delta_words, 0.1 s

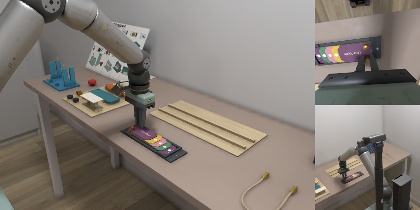R -61 480 892, 0 100 0, -65 0 76, 14. Base. Camera 1315, 0 42 91, 100 0 0

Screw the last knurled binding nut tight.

R right 0 cw 30 close 14 B500500500
